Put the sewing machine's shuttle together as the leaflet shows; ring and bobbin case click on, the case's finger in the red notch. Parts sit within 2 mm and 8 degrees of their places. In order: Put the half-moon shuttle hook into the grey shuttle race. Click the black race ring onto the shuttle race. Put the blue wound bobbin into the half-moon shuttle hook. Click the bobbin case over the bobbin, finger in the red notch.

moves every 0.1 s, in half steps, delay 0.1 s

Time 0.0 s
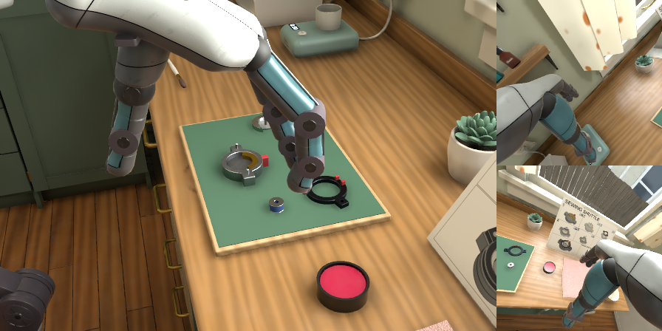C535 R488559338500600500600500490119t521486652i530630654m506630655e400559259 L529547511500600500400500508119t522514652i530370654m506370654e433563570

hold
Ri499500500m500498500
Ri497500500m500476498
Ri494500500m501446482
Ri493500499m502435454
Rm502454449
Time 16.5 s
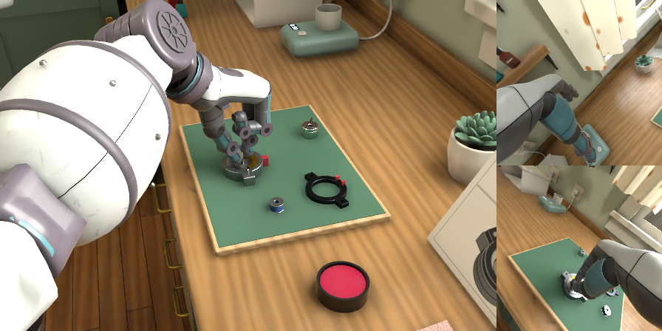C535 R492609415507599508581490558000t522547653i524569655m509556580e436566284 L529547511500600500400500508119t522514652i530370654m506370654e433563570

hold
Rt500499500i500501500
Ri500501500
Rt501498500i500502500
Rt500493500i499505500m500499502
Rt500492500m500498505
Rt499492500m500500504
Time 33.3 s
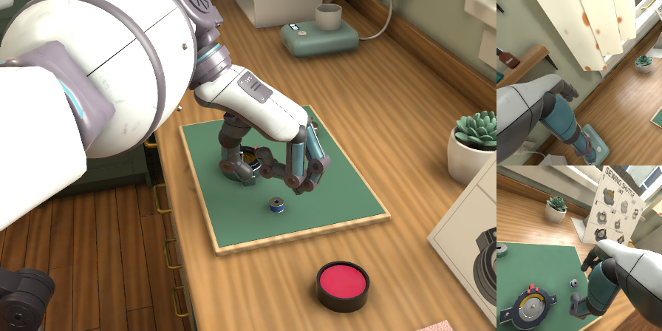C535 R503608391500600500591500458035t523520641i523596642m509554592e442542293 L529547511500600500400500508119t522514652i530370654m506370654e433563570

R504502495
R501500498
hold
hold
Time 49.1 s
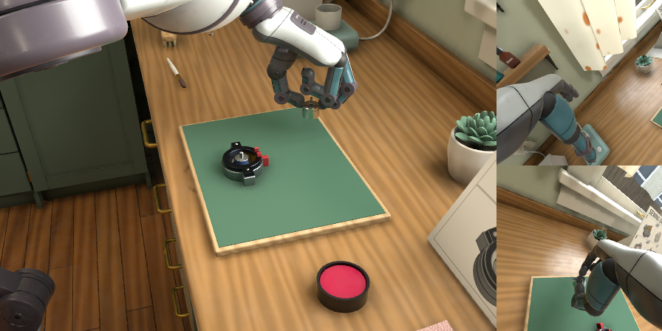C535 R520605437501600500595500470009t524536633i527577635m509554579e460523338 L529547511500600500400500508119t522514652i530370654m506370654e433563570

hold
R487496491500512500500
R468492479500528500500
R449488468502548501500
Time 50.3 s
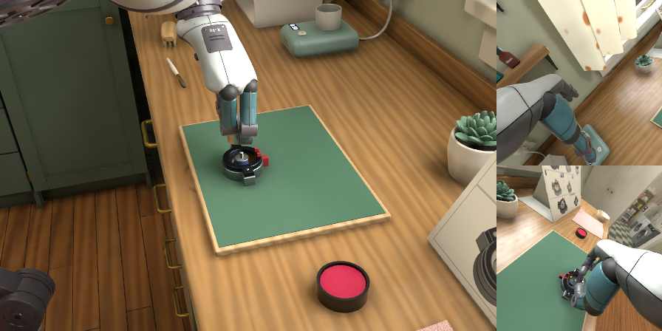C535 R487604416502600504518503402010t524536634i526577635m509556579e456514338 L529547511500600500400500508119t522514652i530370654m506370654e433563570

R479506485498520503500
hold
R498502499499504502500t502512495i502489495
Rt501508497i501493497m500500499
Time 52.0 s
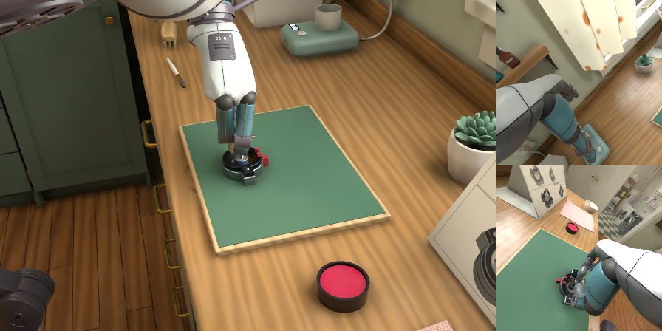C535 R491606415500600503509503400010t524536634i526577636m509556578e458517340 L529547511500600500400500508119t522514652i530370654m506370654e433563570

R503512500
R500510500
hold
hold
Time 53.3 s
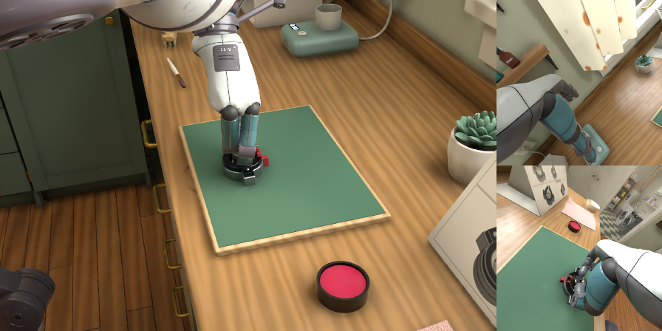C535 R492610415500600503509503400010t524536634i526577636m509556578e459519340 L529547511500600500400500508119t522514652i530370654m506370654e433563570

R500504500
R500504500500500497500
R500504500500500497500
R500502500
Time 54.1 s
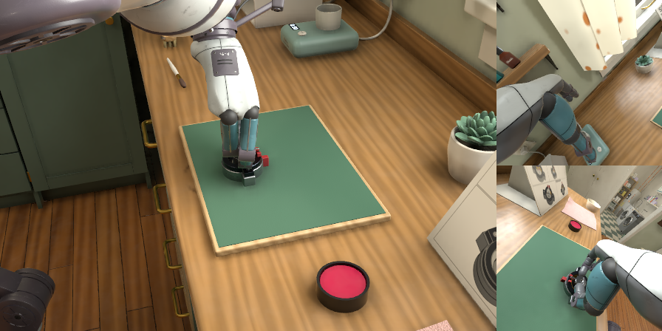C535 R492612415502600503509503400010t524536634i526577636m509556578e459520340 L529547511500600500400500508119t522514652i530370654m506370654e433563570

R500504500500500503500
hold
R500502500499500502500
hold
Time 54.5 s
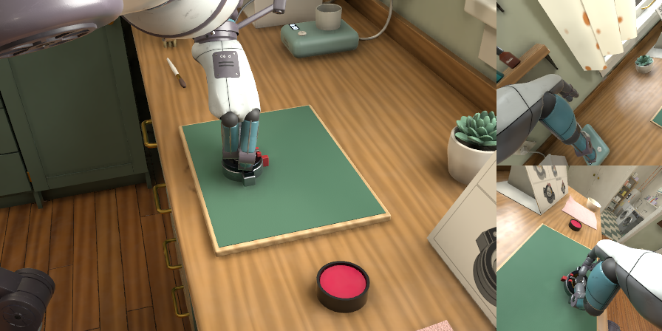C535 R492612415500600503509503400010t524536634i526577636m509556578e459520340 L529547511500600500400500508119t522514652i530370654m506370654e433563570

hold
R500500500m500500501
hold
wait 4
R501502498
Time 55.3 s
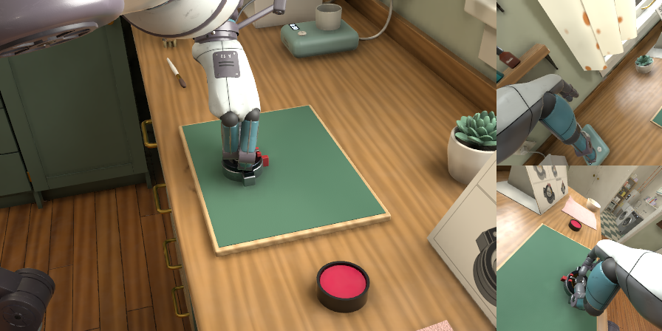C535 R492612415500600502509502400010t524536634i526577636m509556579e459520340 L529547511500600500400500508119t522514652i530370654m506370654e433563570

R501506498
R500508500
R500510500t502509497i501494498
R500514500t502510496i501492497
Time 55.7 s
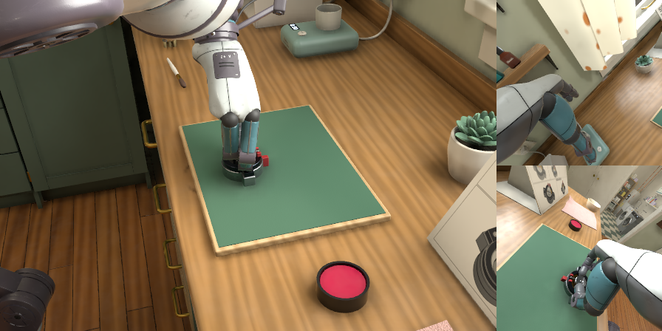C535 R492613415500600502509502400010t524536633i526577635m509556579e459520340 L528547511500600500400500508119t522514652i530370654m506370654e433563570

R500516500t502511496i501491497
R500518500t502512495i502490496
Rt502513495i502489496
R500518500t501514495i502488495
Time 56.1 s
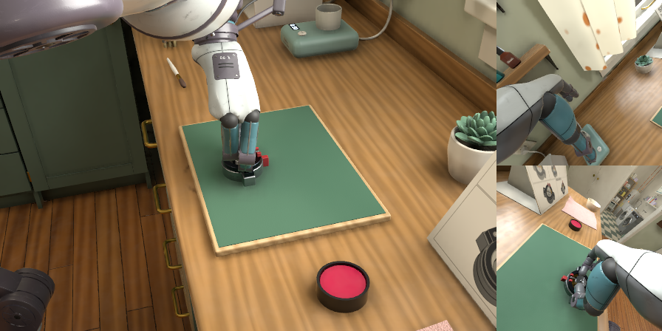C535 R492613415501600502509502400010t524536633i527577634m509556579e460521340 L528547511500600500400500508119t522514652i530370654m506370654e433563570

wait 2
R500512500
R500508500
R500504500
R500500500
R500498500
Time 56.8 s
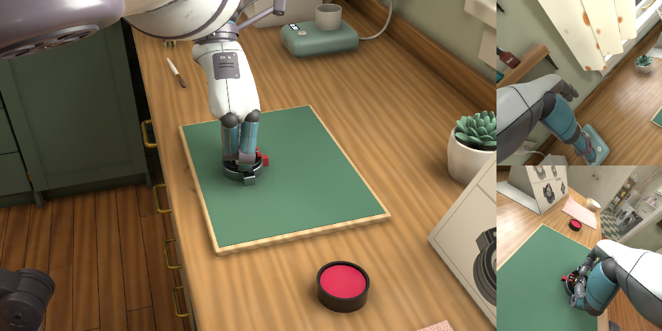C535 R492613415500600502509502400010t524536634i526577635m509556579e459521340 L529547511500600500400500508119t522514652i530370654m506370654e433563570

R500498500t502512495i502489495
Rt501508496i501493497m500500499
R500498500t501506497i501494498
hold
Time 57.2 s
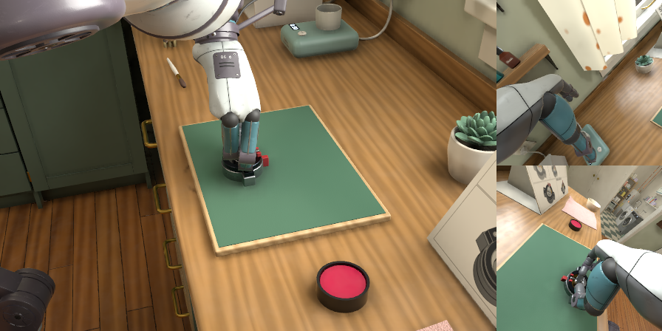C535 R492613415500600503509502400010t523536634i526577635m509556578e459521340 L529547511500600500400500508119t522514652i530370654m506370654e433563570

hold
Rm500500501
hold
hold
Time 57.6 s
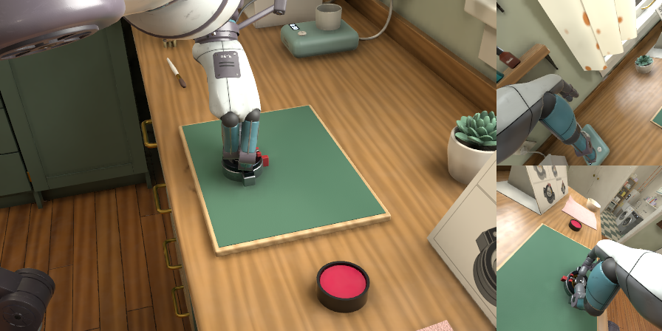C535 R492612415500600503509503400010t524536634i526577635m509556579e459521340 L529547511500600500400500508119t522514652i530370654m506370654e433563570

Rt501503499i501497499
Rt500501500i500499500m500500499
Rt500499500i500501500
hold
Rt500498500i500502500
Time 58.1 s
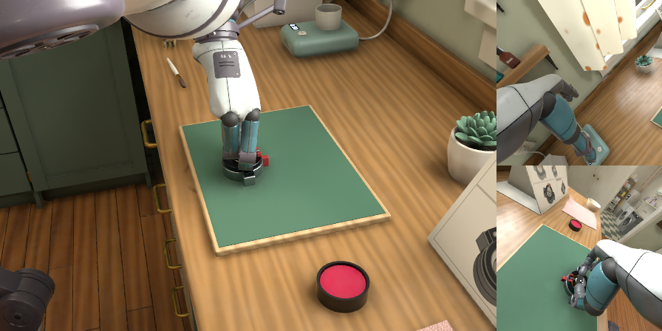C535 R492612415500600503509502400011t524535634i526577636m509556578e459520340 L529547511500600500400500508119t522514652i530370654m506370654e433563570

Rt500498500
Rt500495500i499506500m500499503
Rt500497500m500499507
Rt501500500m500500507
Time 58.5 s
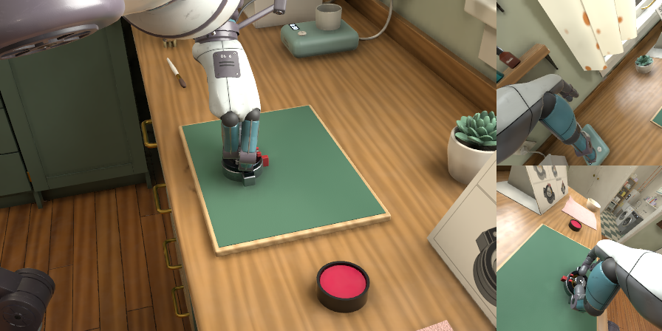C535 R492612415500600503509503400017t524531634i526582636m509555580e459521340 L529547511500600500400500508119t522514652i530370654m506370654e433563570

Rm500500507
R500498500m500500507
R500494500m500499506
R500488500m500499504
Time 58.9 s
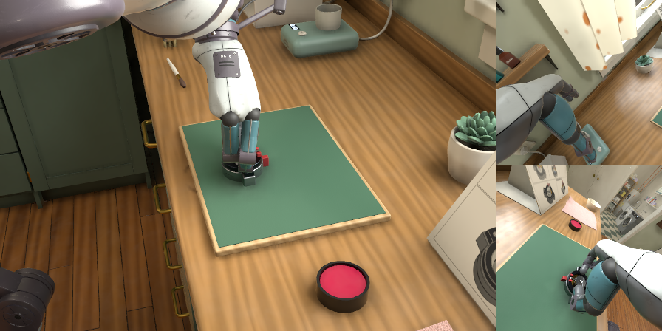C535 R492612415500600503509502400017t524532634i526584636m509555590e459520340 L529547511500600500400500508119t522514652i530370654m506370654e433563570

R500482500
R497470508
R493454520
R486432539e491462533
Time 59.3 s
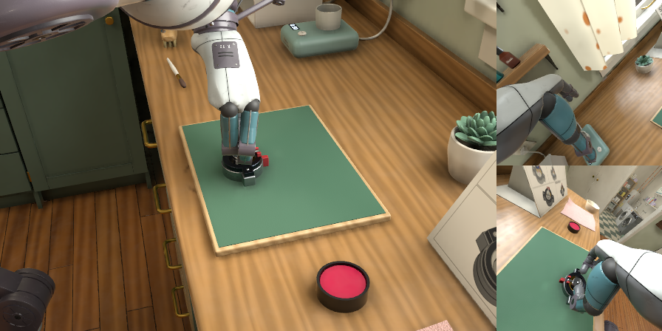C535 R491606416500600503509503400016t525532634i526584636m509554592e458517341 L529547511500600500400500508119t522514652i530370654m506370654e433563570

R478412561497500500500e488448553
R475414568
R477436565497498500500
R483462547497498500500
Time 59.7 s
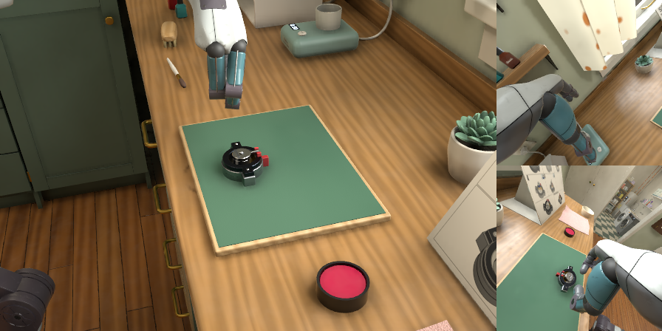C535 R487589429500600501509501400016t525532634i526584636m509554592e456508353 L528547512500600500400500508119t522514652i530370654m506370654e433563570

R490480527
R496492512
hold
R500500500
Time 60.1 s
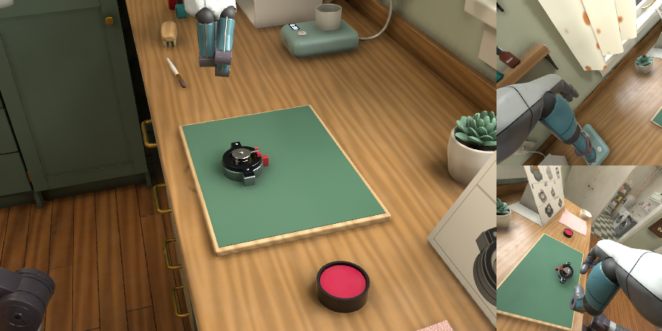C535 R485585435500600500510500401016t525532634i526584636m509554592e456506356 L529547511500600500400500508119t522514652i530370654m506370654e433563570

hold
hold
hold
hold
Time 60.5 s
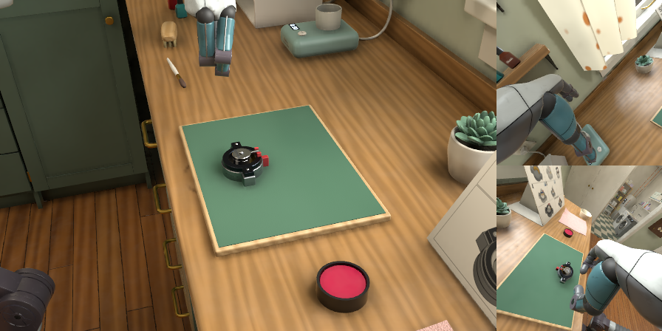C535 R485585435500600500510500401016t525532634i526584636m509554592e456506356 L529547511500600500400500508119t522514652i530370654m506370654e433563570

R500500500
hold
hold
hold
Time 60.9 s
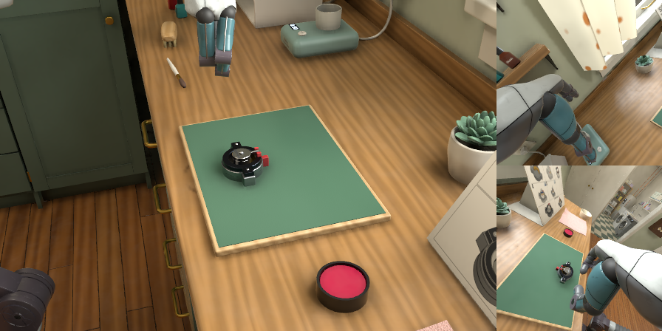C535 R485585435500600500510500401016t525532634i526584636m509554592e456506356 L529547511500600500400500508119t522514652i530370654m506370654e433563570

done
